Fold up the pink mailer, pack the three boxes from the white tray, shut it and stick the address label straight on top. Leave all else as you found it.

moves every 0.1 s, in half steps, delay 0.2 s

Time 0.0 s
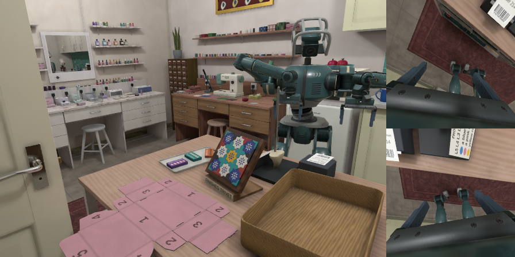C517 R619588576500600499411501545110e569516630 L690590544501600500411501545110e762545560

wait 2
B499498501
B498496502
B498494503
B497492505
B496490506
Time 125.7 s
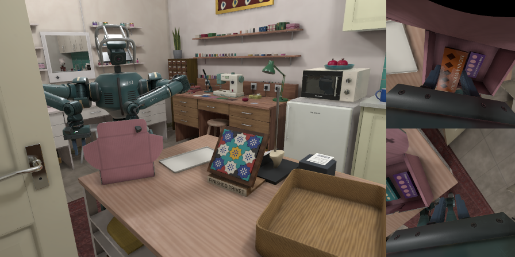C517 R364608527500600500404500471025e296532552 L426612534500600500404500473046e481538581

hold
L499532498
L501566497
L502578499
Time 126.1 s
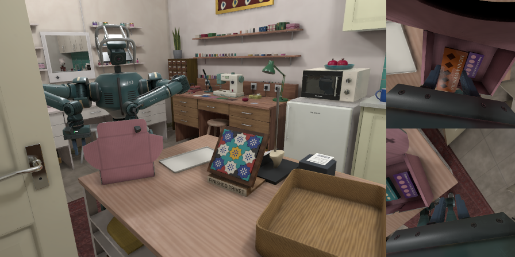C517 R364608527500600500404500471025e296532552 L427613534500600499404500473046e481538581

L500572500
L498550501e494522496
L500526500e494508496
hold
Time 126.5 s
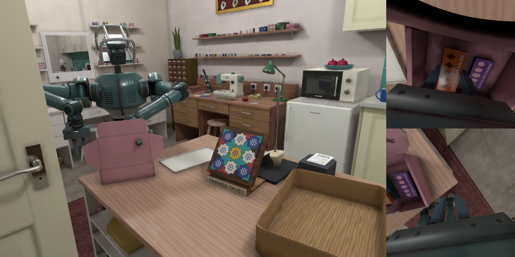C517 R364608527500600500404500471025e296532552 L427629534500600500404500473046e479547580

L500502500
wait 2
L500502500
L500504500
L500504500
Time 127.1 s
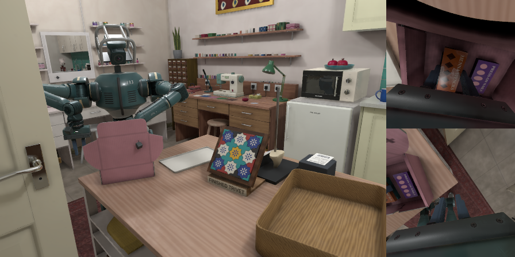C517 R364608527500600500404500471025e296532552 L427631534500600500404500473046e479548579

hold
hold
L500502500501500502512
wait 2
L500500500
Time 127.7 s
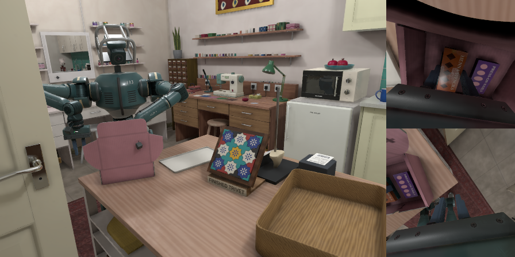C517 R364608527500600500404500471025e296532552 L427632534500600500404500473049e479549579

hold
hold
R495490471500500500476 L500462500
R493480443499500498500 L503424501500500500471
R495476434500500491500 L509414509
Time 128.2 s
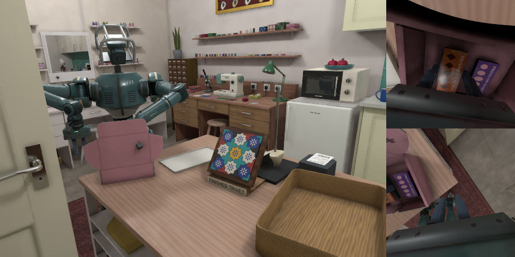C517 R364608527500600500404500471025e296532552 L427632534500600500404500473058e479549579

R503480435498500481500 L516424521e525450521
R512484435498500472500 L533452542
R521488437498500468500 L548484559
R533494438498500468500 L556504567
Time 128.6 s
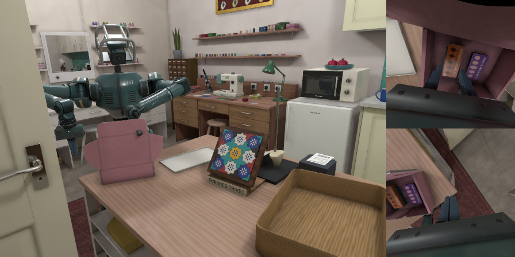C517 R363603513507600500404507471000e296533552 L429615536499600500404499473035e483539583

R541498441498502468500 L550514565
R543500445497502466500e515524489 L529532539
R542500447495500467500 L510548513
R531500459497500475500 L501556502
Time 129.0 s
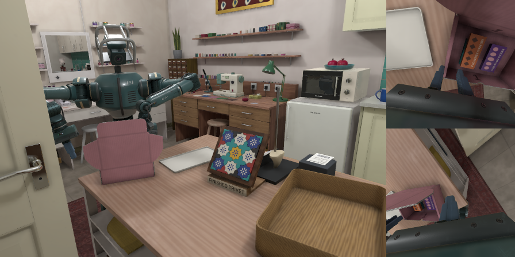C517 R370601499531595499409530472000e297539550 L439614550499600499404499473029e496537593

R521502475499500485500 L499552498
R510500489498502492500 L500532500
hold
R500500500
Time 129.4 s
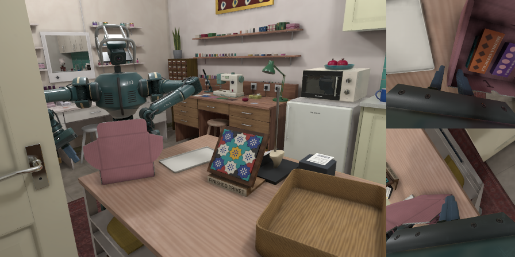C517 R377601490549587497416546471000e301544548 L441625551500600500404500473029e497543593

R500500500 L500498500499500498470
hold
L500500500500500500500
hold
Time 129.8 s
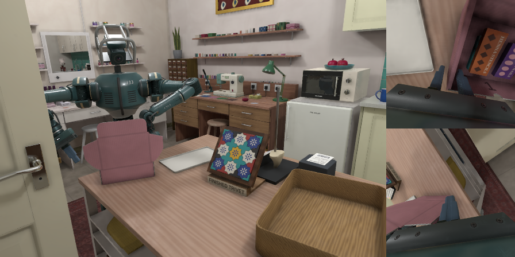C517 R377601490550587496416547471000e300544548 L441627551500600500404500472029e496544592

hold
hold
hold
hold
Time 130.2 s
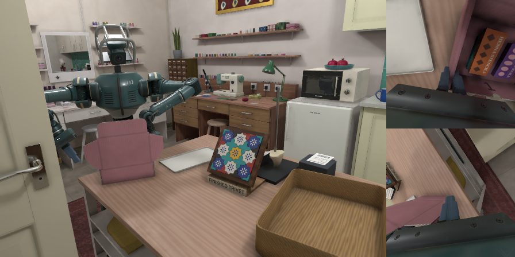C517 R377601490550587496416547471000e300544548 L441626551500600500404500472009e496544592

hold
L500504500
L499508498e496496497
hold
L500508500
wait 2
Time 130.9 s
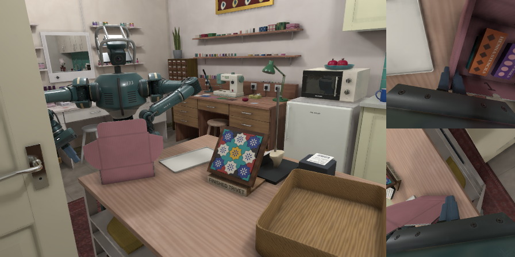C517 R377601490550587496416547471000e300545548 L440626551500600500404500472009e496543592

hold
hold
R502500499
hold
R502500499
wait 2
R527500520
R548502541
R525502553
R491500557e462488518
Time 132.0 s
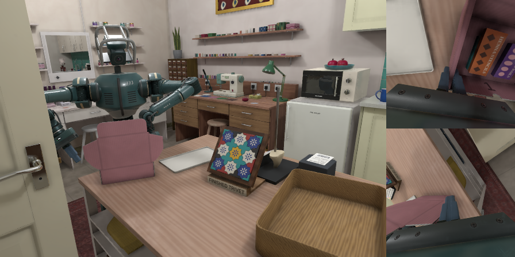C517 R381601493550587496417547471000e301544548 L440626551500600500404500472009e496543592

R482498557e459484521
R494500554
R511500552492502502500
R526500552482504504500
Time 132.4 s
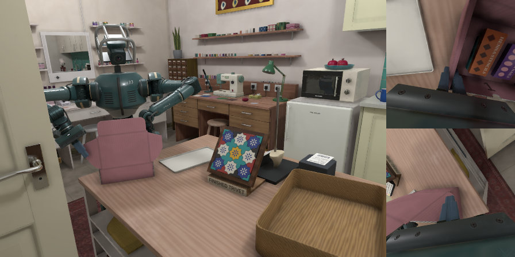C517 R381601504550587496416547471000e295542551 L440626551500600500404500473009e496543592

R543500544478504504500
R555500532477504507500
R562502515478506510500
R564502501479506512500
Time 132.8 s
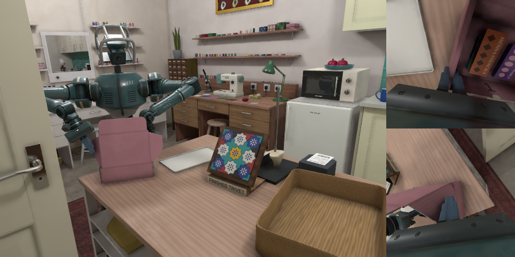C517 R387601515547587482414540468000e295536552 L441626551500600499404500473009e496543592

R560500483482506513500
R553500466484506512500e574482479
R540502463489504510500e566488485
R533500467492502506500
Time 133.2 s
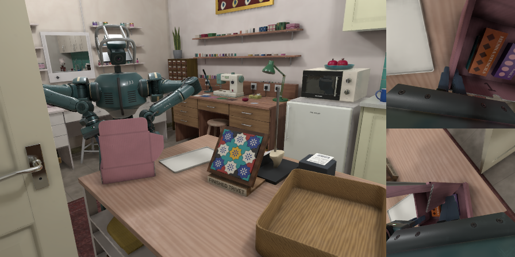C517 R400601514537587467409527468000e311532546 L441626551501600500404500471009e496543592

R524500471
R516500477
R507500486500500500500
hold
